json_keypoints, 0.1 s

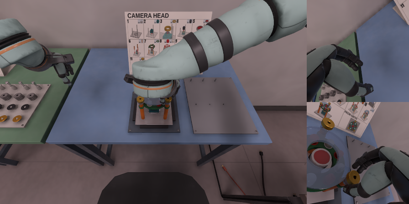R 398 -50 154, 0 0 -100, 77 -64 0, 35, tips 13 16 105, 20 63 106, 5 63 105. L 447 284 204, 0 0 -100, -94 -34 0, 39, tips 13 -13 105, 20 -65 105, 5 -65 106. Base. Head 0 48. Camera 131 2 509, 58 0 -82, 0 -100 0
{"right": {"points": [397.9, -49.7, 274.3, 376.7, -32.2, 154.3, 418.5, -67.1, 154.2], "thumb": [12.7, 15.8, 104.6], "index": [20.4, 62.9, 105.5], "middle": [5.4, 62.9, 105.2]}, "left": {"points": [446.2, 283.9, 323.9, 418.7, 273.9, 203.7, 474.6, 294.3, 204.0], "thumb": [12.8, -13.0, 104.5], "index": [19.8, -65.1, 105.4], "middle": [4.9, -65.0, 105.6]}, "base": [0.0, 0.0, 0.000], "head": [-0.001, 0.839]}

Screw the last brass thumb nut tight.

{"right": {"points": [398.2, -51.3, 273.9, 371.7, -41.6, 154.1, 423.5, -59.4, 153.7], "thumb": [12.9, 15.5, 104.6], "index": [20.4, 63.5, 105.5], "middle": [5.4, 62.9, 105.3]}, "left": {"points": [446.4, 283.7, 323.9, 419.2, 273.8, 203.7, 474.6, 294.1, 204.0], "thumb": [13.2, -13.5, 104.4], "index": [19.8, -65.0, 105.4]}, "head": [-0.002, 0.837]}
